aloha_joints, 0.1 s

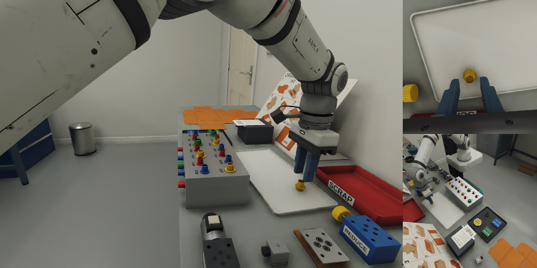R joints 61 48 68 0 64 29, 383 -586 855, 0 1 -100, 100 -1 0, 30. Torso joints 395. Base. Camera -20 -276 1114, 93 -12 -34, -13 -99 1
[1.066, 0.832, 1.194, 0.001, 1.121, 0.511, 0.27, 0.395, 0.000, 0.000, 0.000]

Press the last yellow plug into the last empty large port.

[1.066, 0.830, 1.197, 0.001, 1.119, 0.511, 0.27, 0.395, 0.000, 0.000, 0.000]
